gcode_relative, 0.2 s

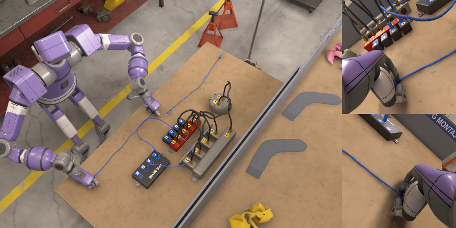R 507 -285 -4, 0 0 -100, 97 22 0, 9, tips 18 30 107, 18 65 108, 6 43 74, -10 41 66. L 477 245 -4, 0 0 -100, -100 -8 0, 9, tips 18 -29 106, 18 -64 107, 6 -43 74, -10 -40 66. Base. Camera 1276 -486 1639, -36 41 -84, 77 64 -3

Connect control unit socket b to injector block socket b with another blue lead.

T1 G91 G1 X1.7 Y-0.8 Z-0.3 A0.0 B0.0 C0.0 S7.3
T1 M100 (thumb) 0.0 3.2 -0.1
T1 M100 (index) -0.1 -1.9 -0.4
T2 G91 G1 X0.0 Y0.0 Z0.0 A0.0 B0.0 C0.0 S7.7
T2 M100 (thumb) 0.1 -2.9 0.6
T2 M100 (index) 0.4 2.1 0.8
